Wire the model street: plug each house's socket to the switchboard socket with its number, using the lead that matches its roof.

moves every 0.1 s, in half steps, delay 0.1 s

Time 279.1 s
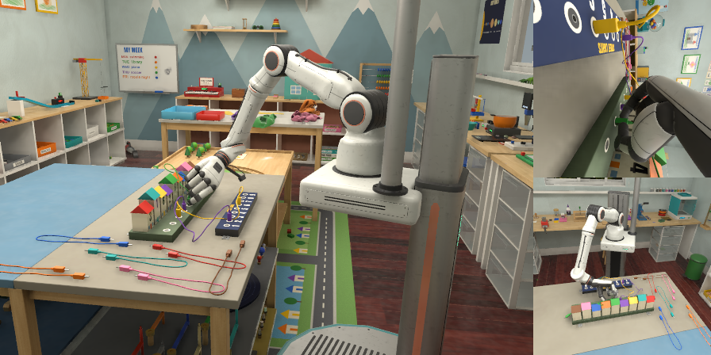C516 R432632631426564479517487402000t522553653i526581657m509564589r485561580l469559573e514508636

hold
R499504503499498503500t503515493i502484491
R499508503t499500500i500499500l500500501
Rt500499500i501501500l500500501
Rt501498500i501502500l501500500
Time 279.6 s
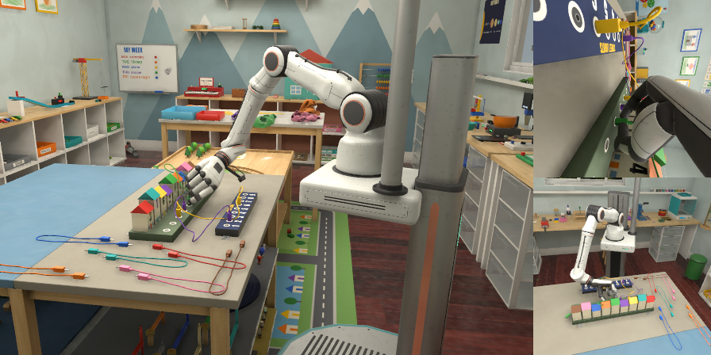C516 R432632631426563478518487402000t520553653i525582658m509564589r485561580l469559573e513509637

R499504503t501498500i500502500l501500500
R502496504499502498500t501497500i500502500
R516474506499504498500t502493500i499506499m500499506r501497504l501498503
R529450511498506496500t502494501i499505499m500499508r500498504l500499505
R532418512499510492500t502497501i499503499m500499508r500497509l501496505
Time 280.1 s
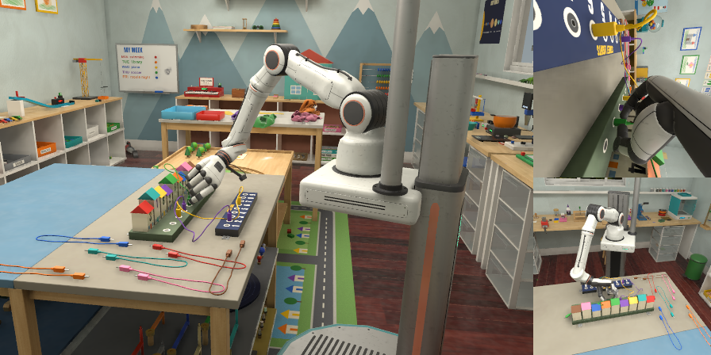C516 R435629632426564480516487402007t522547653i526587657m509563592r486559582l469558574e517503636

R525390511498514486500m499500508r500499507l501498507
R514376507499518478500m499499508r500500505l501500504
R505374511499522474500m500500503r500500503l501501504
R496386530498528470500m500500503r500500503l501500503
R491404554495536469500m500500502l500500502
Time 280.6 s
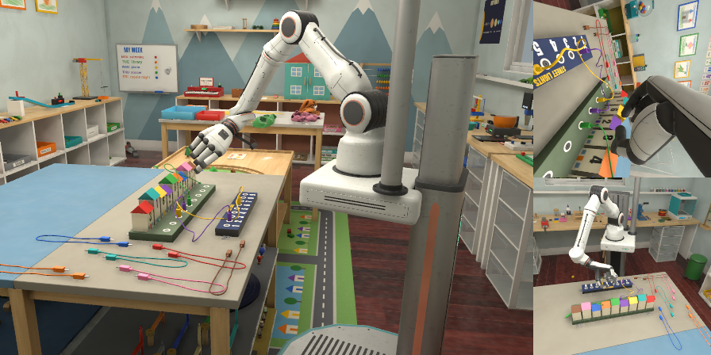C516 R440596636438578494492486401009t524545654i525589657m509562603r486558591l470556583e530476623

R486436587492544468500r500499502l500499502
R485468609489548470500
R485492623489550474500
R486500627488552477500l501500500
R485502629488554479500
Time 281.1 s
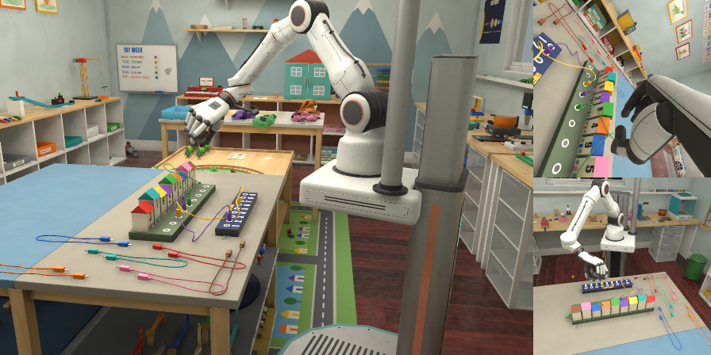C516 R438587662459591507451485414008t524546654i525589657m509561605r486557593l469555585e533477626

R485504629487554482500
R485506629486554484500
R486512627487554486500
R489528612485554487500
R489548594481554487500
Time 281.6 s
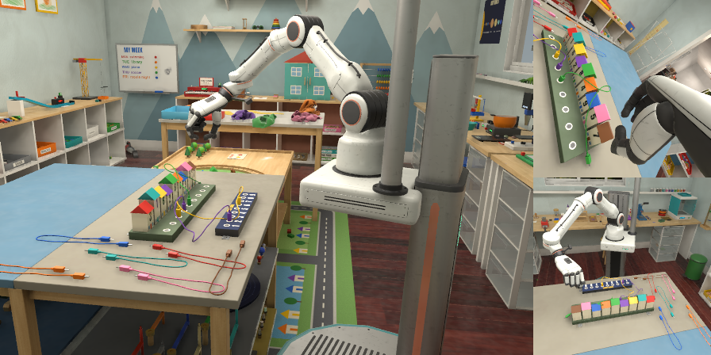C516 R436588695480598508414486451008t524546654i525589657m509561605r486557593l470555585e530490638

R491578568476552486500
R494604544476548485500
R495626524475542483500
R496628511476536485500
R497618503484522489500
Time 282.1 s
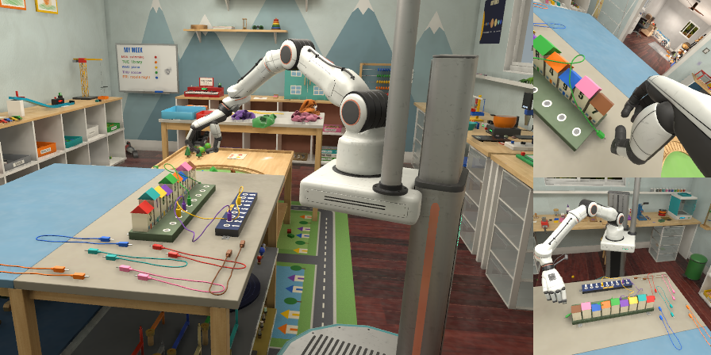C516 R436612707496599488400495495008t524546654i525589657m509561605r486557593l470555585e525511647

R497600503493510494500
R498576501
R498552501500502500500
R497526503500500500500
hold
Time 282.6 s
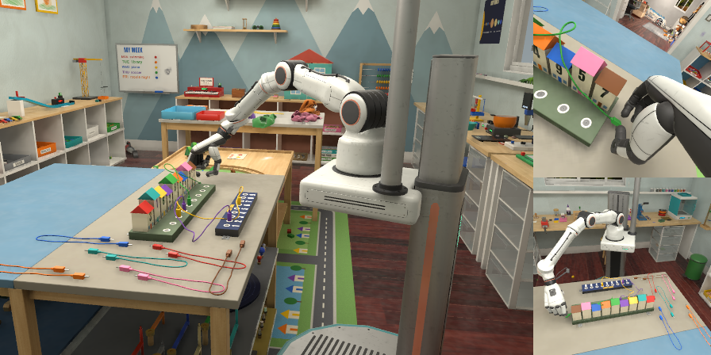C516 R436632707499598481400500503008t524546654i525589657m509561605r486557593l470555585e523523650

hold
R499504503
R496506502
R490508498500502500500t501503499i500497499m500500499l500500499
R484512494t501501500i500498500m500500501l501500500
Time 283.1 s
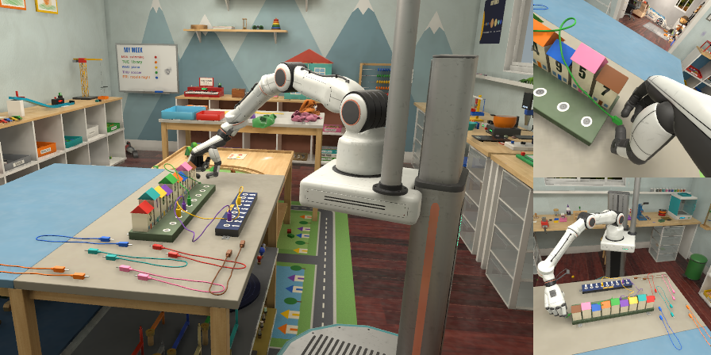C516 R436633706499598482400499503008t524546654i525589657m509561605r486557593l470555585e522523650

R482516493500502500500t501503499i501496499m500500499r500500499l500500499
R484522494499504498500t500499500i500500501m500501501r500500501l500500501
R490526498
R496528500i499501500r500500501
R497526503t500499501m500500501l501500500
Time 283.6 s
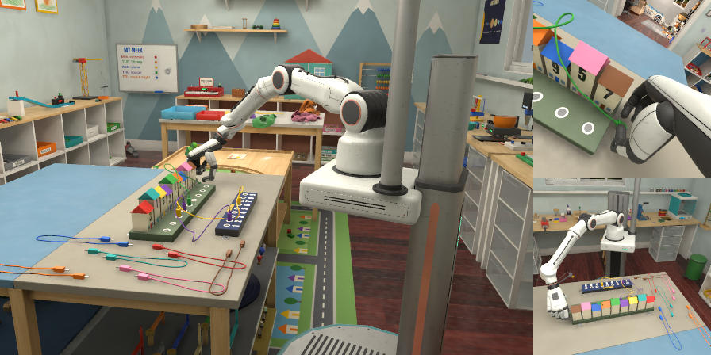C516 R433638704499598481400501506007t525547654i525587657m509562605r486557594l469555585e520526649

R498522505
R500518504
R500512504
hold
hold
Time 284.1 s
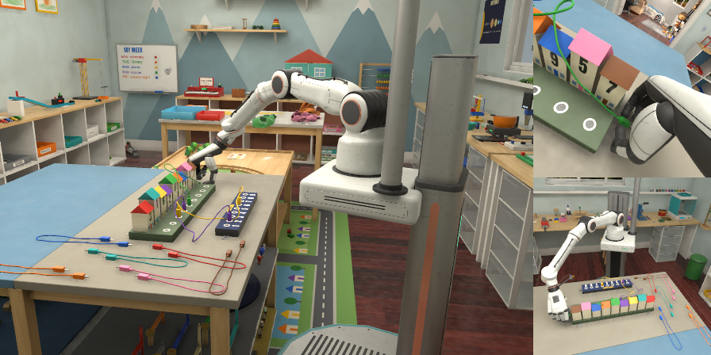C516 R433641704499598482400500506007t525546655i525587656m509562605r486557594l470555585e520529649

hold
Rt500505500i501495500
R499504503498498501500
Rt500505500
R499504503500502500500t500503500i500495500
R497504503500500500500t500499499i500498499
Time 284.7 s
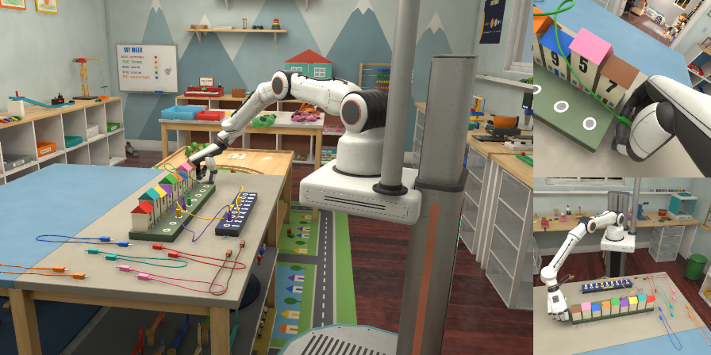C516 R433641704499598481400500506000t525551655i526582657m509562605r486557594l470555585e520529650

Rt501503497i501495497m500500497r500501497l500501497
Rt501508495i502492495m500499495r500500496l501500496
Rt501510495i502491495r500500496l501501496
Rt500510496i501491496m500500495r500500496l501501496
Rm500500495r500500496l501501496
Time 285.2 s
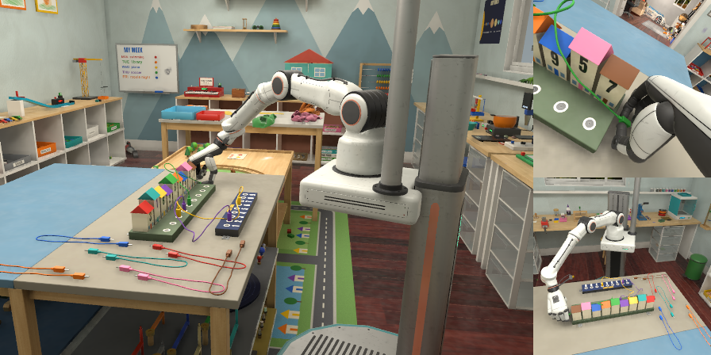C516 R433641704499598481400500505000t525551653i526580655m509561600r486557589l470556580e520529650

R500498504r500501496
R507476510501500502500t501510496m500500496r500501496l500501497
R514448518502502504500m500500496r500501496l500501497
R524416515503504507500
R536400502505504506500m500501496r499501496l500501497
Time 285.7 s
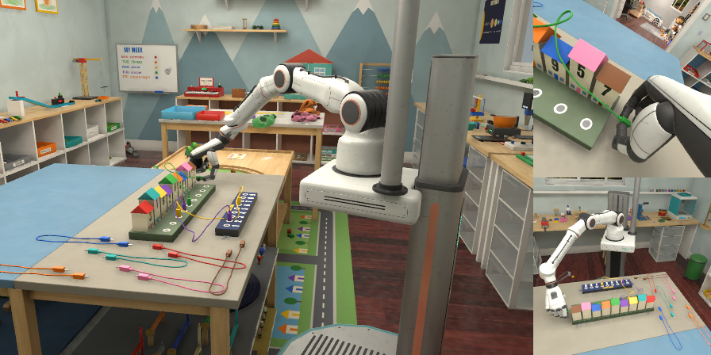C516 R436631707495598483400496506000t525552654i526580655m509561593r486558583l470558575e523518649

R551404482506504508500
R560422462506504508500
R570456456507506506500m500502498r500502498l500501499
R575484458511506504500
R569520469513506501500
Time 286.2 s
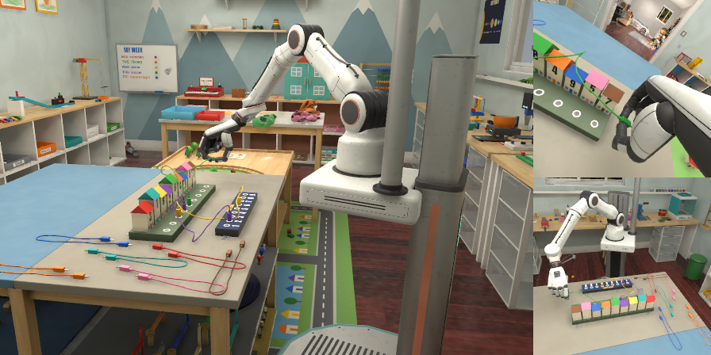C516 R452613698487599493401488511000t525552654i526580655m509564589r486560580l469559573e535487639

R557546481516506497500
R545566498517506495500
R535574511520504491500
R525576526522502486500
R519574538524502485500
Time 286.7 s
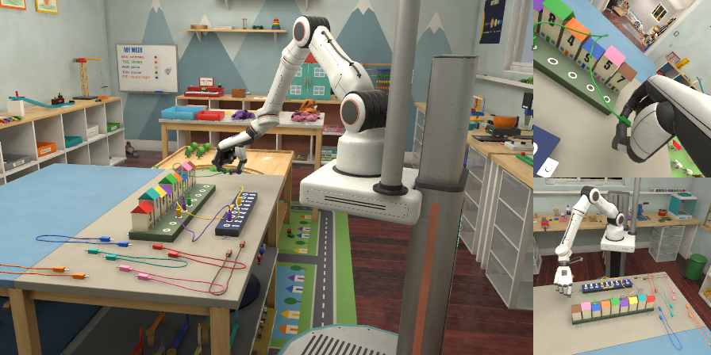C516 R464628699492599511401491514000t525552654i526580655m509564589r486560579l469560572e536487639

R513564540524502485500
R507546534520500487500
R499530522515498489500
R499520512509498491500
R498510505506498495500
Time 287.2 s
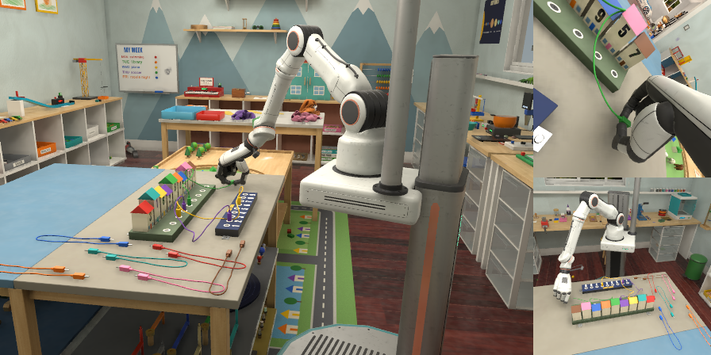C516 R467640706504596527401500513000t525552654i526580655m509564589r486560579l469560572e532493642

hold
hold
hold
hold
R497506503
R497508503
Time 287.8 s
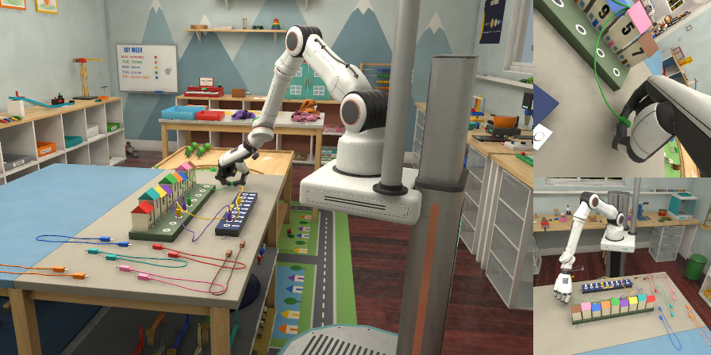C516 R467640706504596528401500512000t525552654i526580655m509564589r486560579l469560572e531493641

R498508505
R500508504
R499508503
R499508503
hold
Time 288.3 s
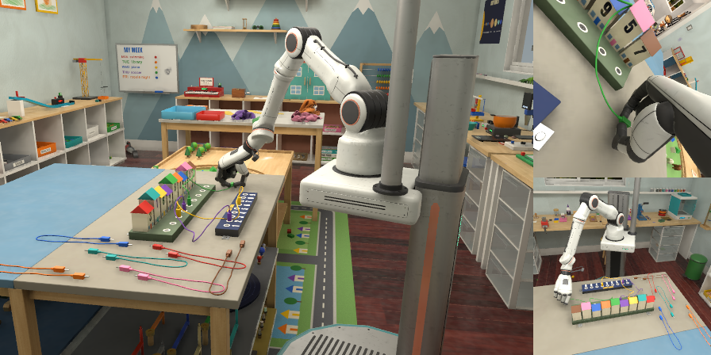C516 R467642706504596528401500512000t525552654i526580655m509564589r486560579l469560572e531494642

R498506505
hold
R499504503
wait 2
Rt501505498i501495498
R499504503500498500500t500501500i500499500
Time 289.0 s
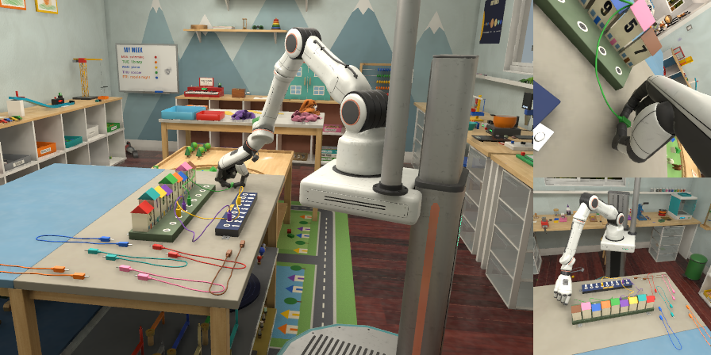C516 R467642706504596528401500512000t525552654i526580655m509564589r486560579l469560572e531495642

Rt500499500i500501500
R499504503500502500500t500499500i500502500
R500498504t500498500i500502500
R500488504t500497500i500503500
R505478506t500493500i499508500m500499505r500498503l500499502
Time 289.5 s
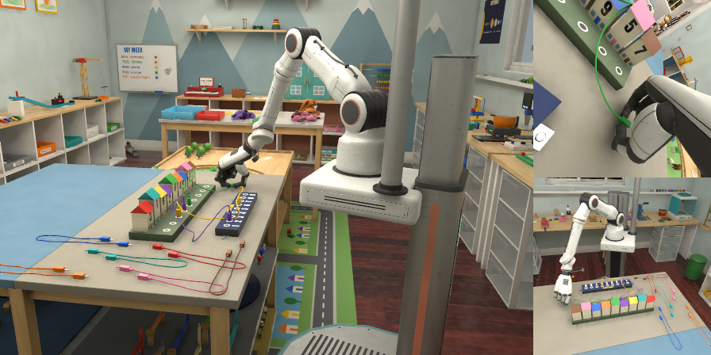C516 R467641706504596528401500513003t525549654i526583655m509564589r486560579l469560572e531494642

R511476506i499507501m500499508r500497509l501497507
R516480506m500499508l500498505
R514486507m500500509r500499505l501498507
R511494506m500499508r500500503l501499506
R509498505m500499507r500500503
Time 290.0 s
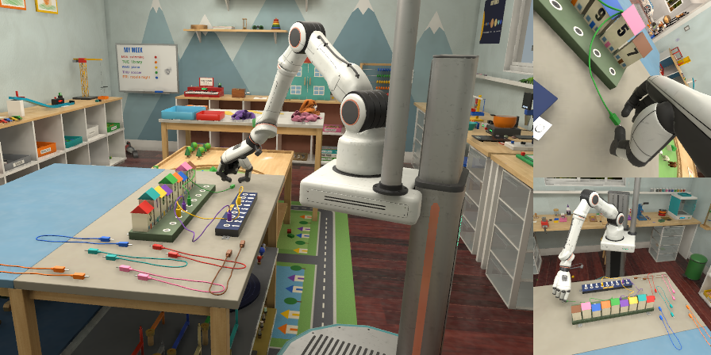C516 R471635707503596528401500513013t525542654i525590656m509563600r486557588l469556580e534489640

Rm500500503r500500503
R500500504m500500502r500500503l500500501
Rr500500503
hold
R499500503t500503500i500498500
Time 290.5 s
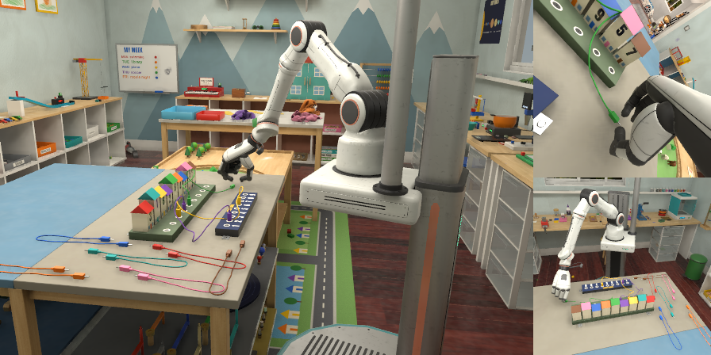C516 R472635708504596528401500513012t525542654i525590656m509562606r486557593l469556584e535489640

R497486503498506501500i500498499m500500499
R496472502496514500500t500502500i500498500m499500500
R495474502490528498500t500502499i500497499m500500499r500500499
R494486505488542497500t500506498i501494498m500500496r500500496l501500497
R495496504488546497500t500499500i500499500m500500501r499500500l501500500
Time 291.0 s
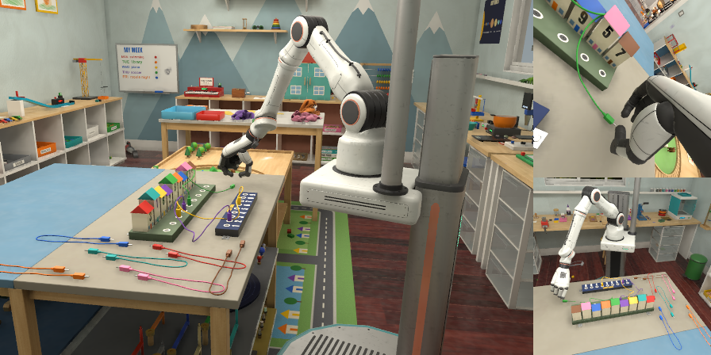C516 R471630707510598519407502537004t525548653i525585655m509562603r486557591l470556583e534485636

R495498504490540498500t500498501i500502501r500500502l501500501
R495498504492534497500r500500503
R495498504495528498500t500499501
R494496507496522500500
R495496509497518499500
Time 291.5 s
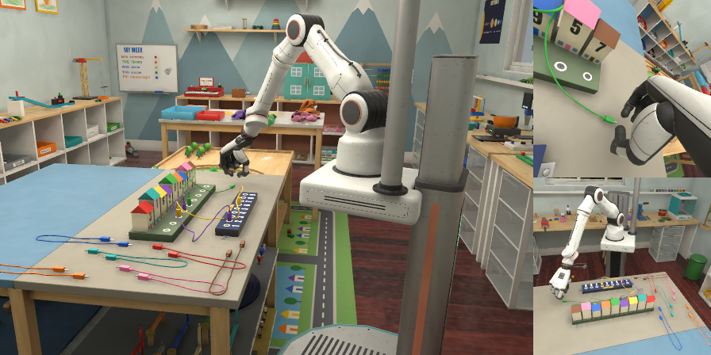C516 R471629706515598510420506560009t525545654i525588656m509562606r486557594l470556584e531484634

R496498506497518499500
R495500504496520500500
R494498507496526500500
R494498507496532500500
R494498505496540502500
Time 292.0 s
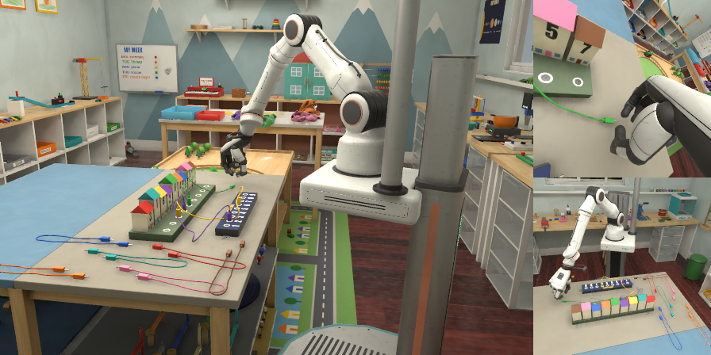C516 R471629706516599503435508576009t525545654i525588656m509562606r486557594l470556584e529485632

R494498505496548502500
R493500503498552501500
R494502501499556503500
R494502501502556504500
R494502501503556503500
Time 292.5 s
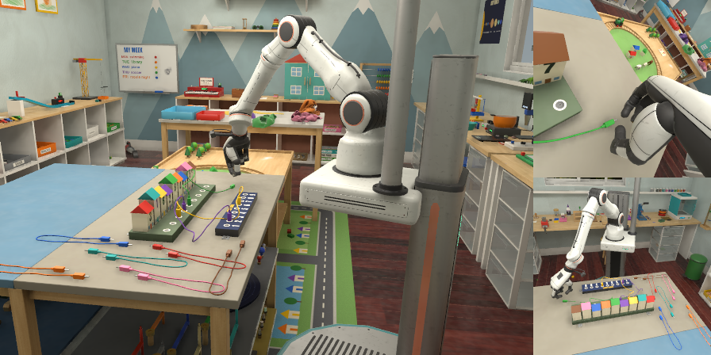C516 R470628705511599494479508597009t525545654i525588656m509562606r486557594l470556584e524487629

R494502501506556504500
R493504499506558504500
R493504499509558505500
R493506499510556507500
R493504499511554506500
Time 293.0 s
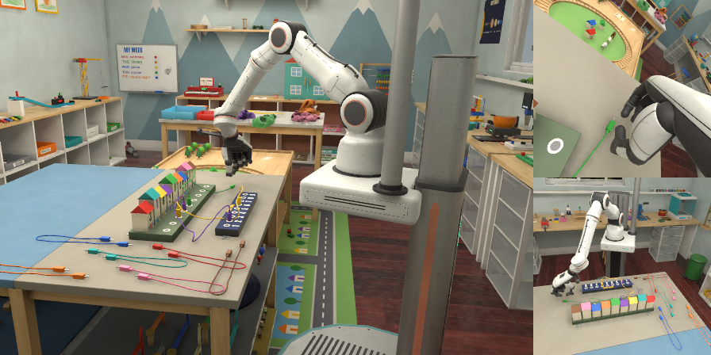C516 R468628704502600497532502595009t525545654i525588656m509562606r486557594l470556584e517492627

R493506499513556505500
R492506497516554506500
R493508499516554506500
R493508499517554508500
R493508499518552507500
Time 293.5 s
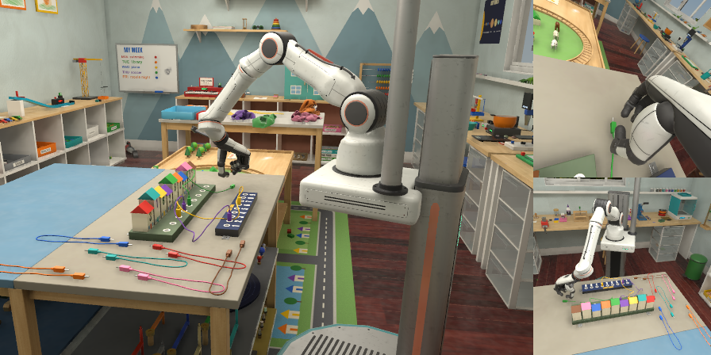C516 R466629704497599513575494566009t525545654i525588656m509562606r486557594l470556584e509501626

R493508499519552509500
R491508500519552509500
R491510500521552508500
R493510499522552510500
R493512499522552510500
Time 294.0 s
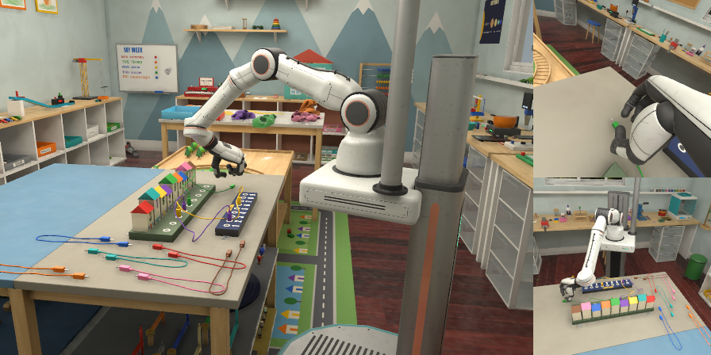C516 R464630704500594534598493520009t525545654i525588656m509562606r486557594l470556584e503514626

R492512501522548510500
R492514501519542509500
R495516502515536509500
R497526503509520505500
R497532503
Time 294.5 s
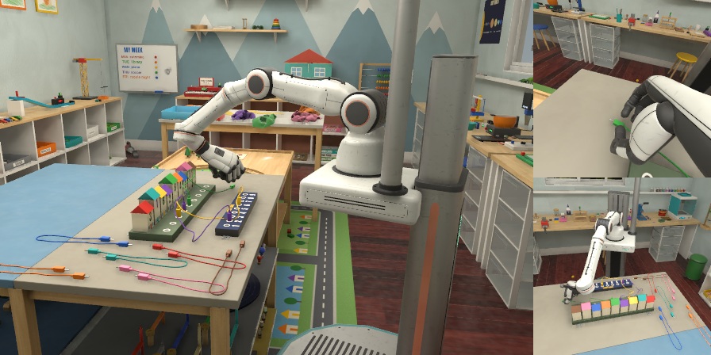C516 R463633704508588547599500484009t525545654i525588656m509562606r486557594l470556584e499529627

R497524503
R497510503
hold
hold
R506504504498500501500t500501500
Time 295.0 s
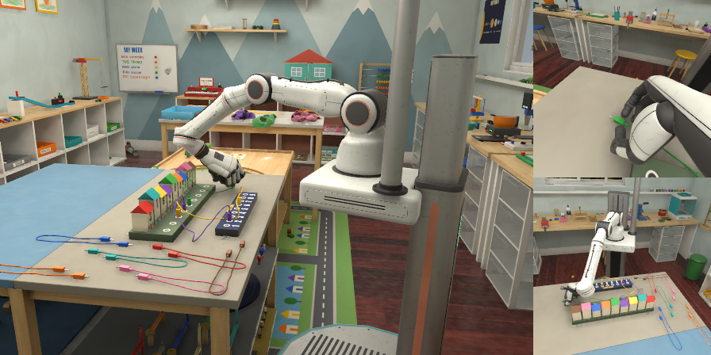C516 R463635704507588548599500484009t525545654i525588656m509562606r486557594l470556584e499531627

R516508506i500499500
R518512507497500499500
R513518505
R503522503498500501500
R499524503
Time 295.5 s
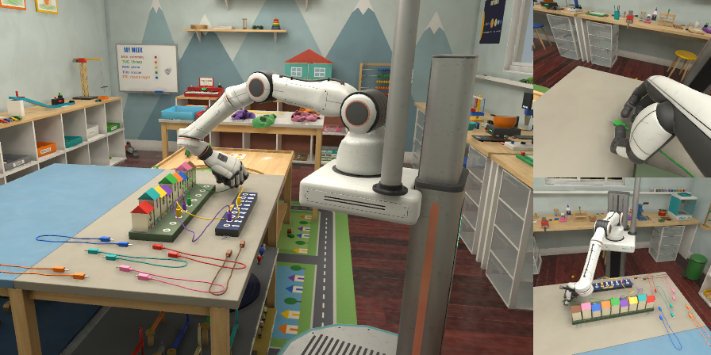C516 R467638705507588546599500484007t525546654i525588656m509562606r486557594l470556584e500529628

R497520503
R499518503
R499514503
R496512502
hold
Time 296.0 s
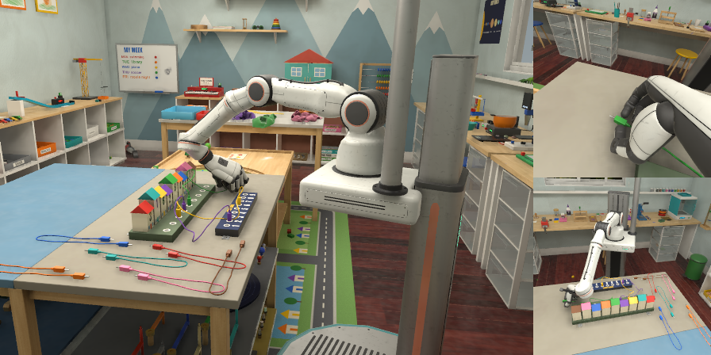C516 R467642705507588546599500484007t525546654i525588656m509562606r486557594l470556584e500533629

hold
R499506503
hold
Rt500502500i500498500
R499506503500498500500t500504500i500496500
hold
Rt499503500i500496500
Rt499503500i500496500
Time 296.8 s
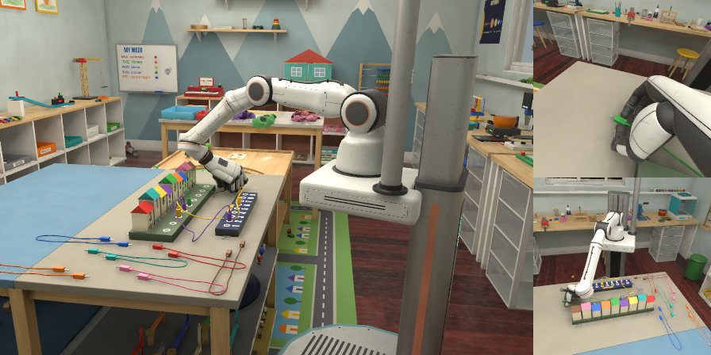C516 R466642705506588546599501485002t525550654i526584656m509562606r486557594l470556584e500532629

Ri500496500
R499506503499498498500t500498500i499500500
Rt500502498i500497498m500500498r500500498l500500499
Rt501506496i502493496m500499495r500500496l500500496
Rt501510496i502491495r500500496l501500496
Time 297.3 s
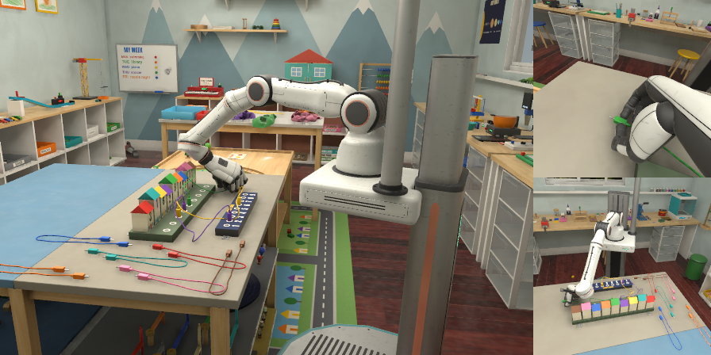C516 R467642705507588546599500486000t525551653i526582655m509561604r486557592l470556583e500532628

Rt501507498i501493497m500500495r500500496l501501496
Rt500504500i500496499m500500495r500500496l501501496
R499498503498500501500t500503500i500497499r500500496
R499474503496500500500m500500496r500501496l500501497
R499444503493500499500m500500496r500501496l500501497
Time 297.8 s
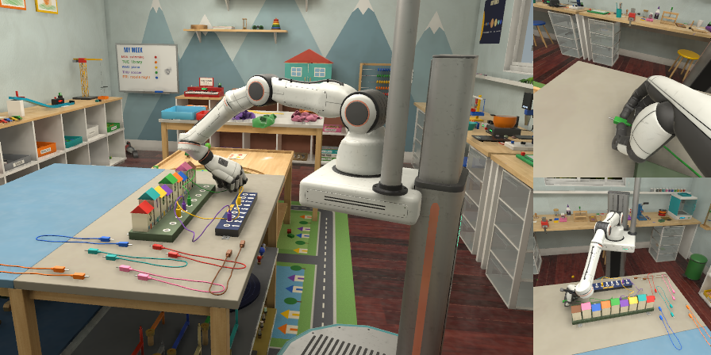C516 R467640705507589545599500486000t524551654i526581656m509561596r486557586l470557577e500530629

R497408503491500500500t501505498i501495498m500500496r500501496l500501497
R500386504489500500500t501506498i501494498m500500496r499501496l500501497
R500374504488498503500t501507497i501493497m500501497l500501497
R500374504487498506500t501508497i501492496r499502498
R500374504488500508500t502509496i502491495m500502498l500501499
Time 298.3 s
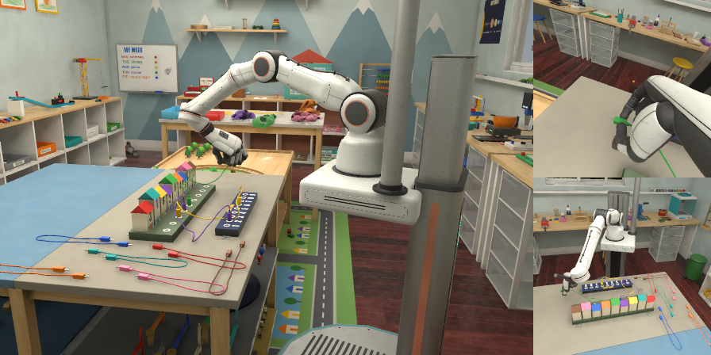C516 R466606705502593535599503488000t524552654i526581656m509562591r486559580l469559573e506508627

R500376504490500507500t502510496i502490495m500502498r500502499
R500378504491498509500r500502499
R500378504491498510500
R501376502490498511500
R500376496490496511500
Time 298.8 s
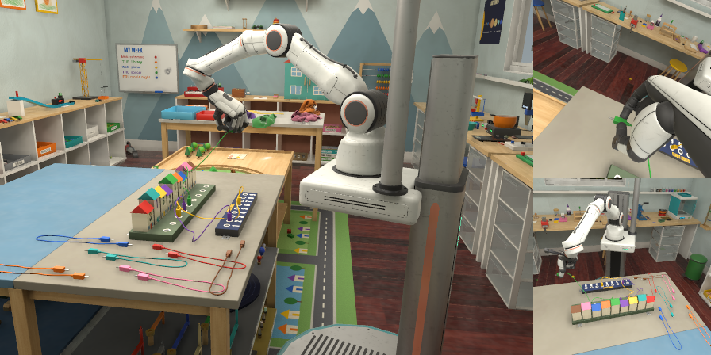C516 R466576704492596528599511490000t525552654i526581656m509564589r486561580l469560572e516490624

R500382480490492511500
R498390461487488510500
R495412434484484507500
R493438416479480503500
R497488405471478493500
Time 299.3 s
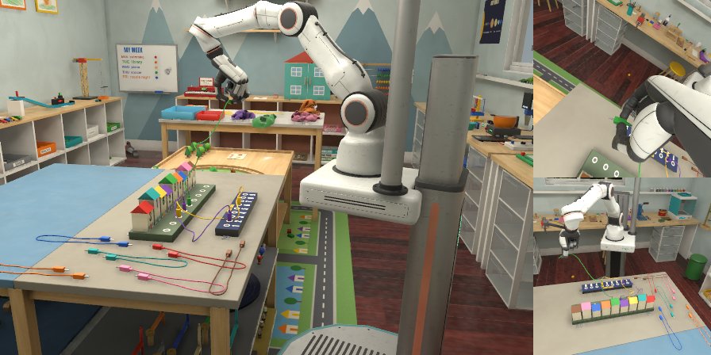C516 R465549689481597513598519500000t525552654i526581656m509564589r486561580l469560572e526475615

R499534404466480487500
R503574413461482482500
R506592421461484480500
R510602428460486478500
R511606432460486478500
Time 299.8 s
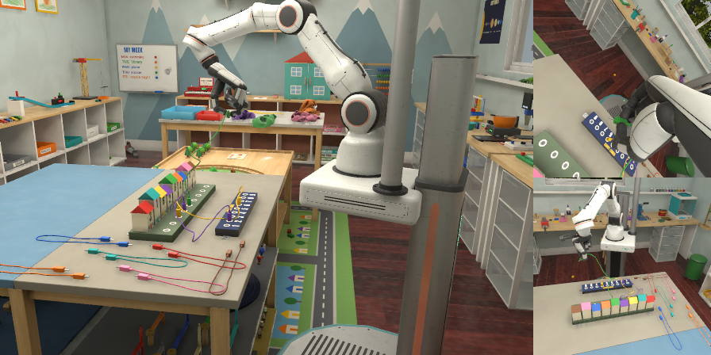C516 R468568661499597475599505513000t525552654i526581656m509564589r486561580l469560572e521478614

R514612443459490481500t502509497
R521616458460496483500t501508497i501492496
R529622481458504484500t502509496i502491495
R534624498459508487500t502510496i502490495
R537628510461512491500
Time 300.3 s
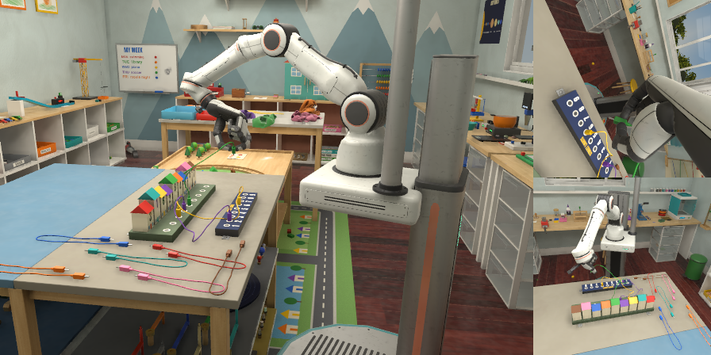C516 R475596652511582444599496514000t525552654i526581656m509564589r486561580l469560572e510498625

R536626512464514494500
R529614511471512498500
R517594510478510501500
R508570508486506504500
R501548508493504503500
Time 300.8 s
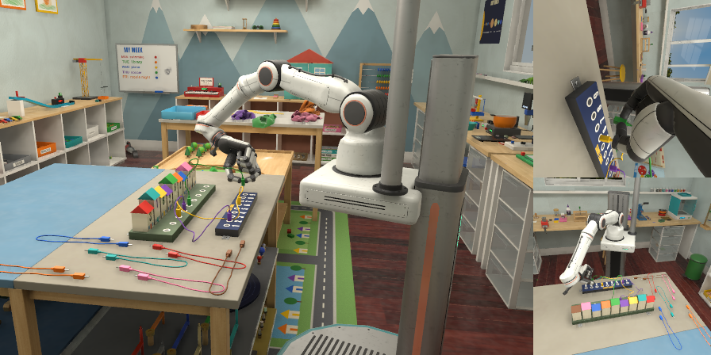C516 R482622651507564424600496506000t525552654i526581656m509564589r486561580l469560572e508524638

R497524508
hold
hold
Rt501507498i501493497
Rt501504499i500495498
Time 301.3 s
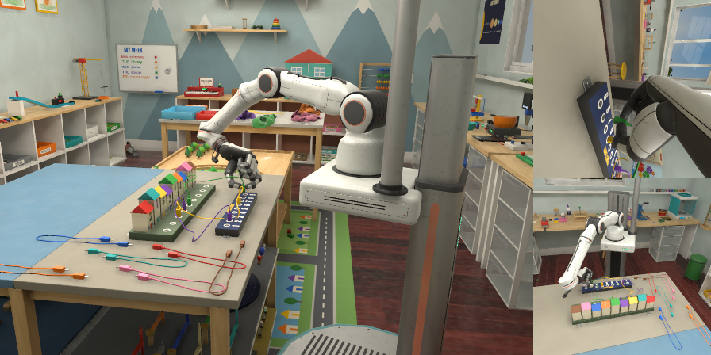C516 R482625652505564423600497504000t525552654i526581656m509564589r486561580l469560572e509526638

hold
hold
R496502506i501495497
hold
hold
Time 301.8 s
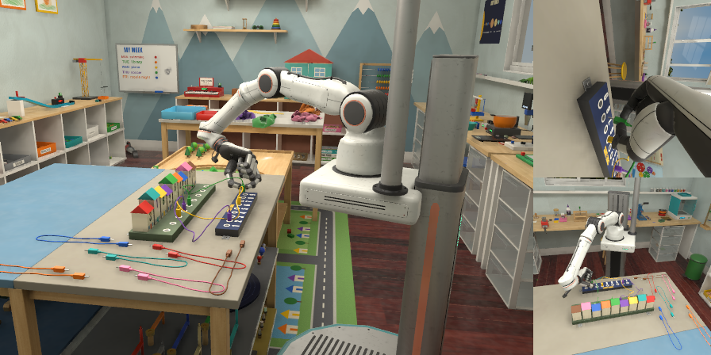C516 R481625652506564424600497504000t525552655i526581656m509564589r486561580l469560572e508527638

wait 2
R497504503498500501500
R496508502
R497512499496500502500
R498514501
R497512503498500501500
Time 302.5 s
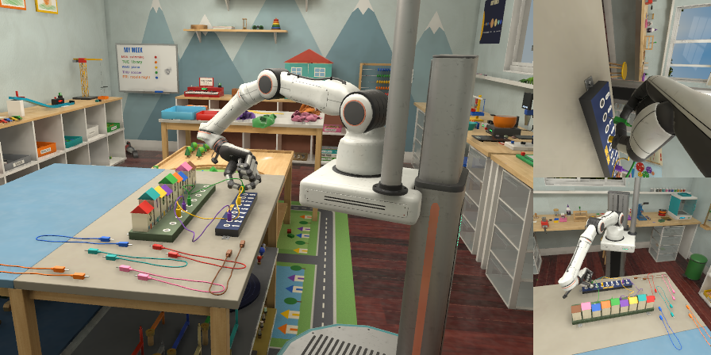C516 R481626651505563422600498504000t525552655i526581656m509564589r486561580l469560572e508528639

R497510503
R496510506
hold
R495506509t501505498
R496506511t501504498i501495498
